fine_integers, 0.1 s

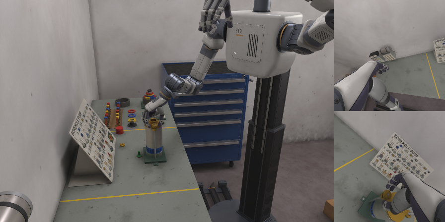R 488 -217 1007, 0 0 -100, 90 -44 0, 34, tips 15 22 124, 23 71 125, 6 71 125, -10 40 65, -21 38 58. L 531 192 1496, 0 0 -100, -100 0 0, 96, tips 15 12 123, 21 -106 124, 4 -106 125, -13 -107 122, -28 -104 102. Base. Camera 1175 795 1589, -56 -74 -39, -80 61 -1
48826,-21665,100748,-26645,-16586,26,3431,1505,2165,12441,2346,7081,12527,601,7111,12496,-986,4000,6479,-2089,3801,5795,53054,19190,149600,22217,-22183,23,9600,1508,1201,12308,2108,-10565,12424,400,-10618,12530,-1252,-10691,12154,-2812,-10437,10222,0,0,0

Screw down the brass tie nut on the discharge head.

48798,-21764,100748,-21746,-22638,37,3432,1554,2136,12443,2343,7087,12525,597,7065,12485,-987,4000,6645,-2091,3907,5871,53045,19094,149622,22227,-22187,22,9600,1508,1201,12308,2108,-10565,12424,400,-10618,12530,-1252,-10691,12154,-2812,-10437,10222,0,5,-2
